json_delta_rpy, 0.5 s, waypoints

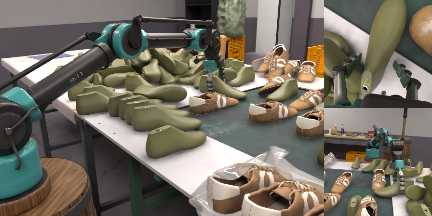R 726 817 37, 15 31 -94, -45 -82 -34, 94. Camera 740 -648 415, -18 93 -31, 98 18 -4

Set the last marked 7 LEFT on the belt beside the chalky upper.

{"arm": {"position": {"x": -0.2, "y": 0.2, "z": 0.3}, "rotation": {"roll": 0.5, "pitch": 0.2, "yaw": 0.7}, "grip": 0.41}}
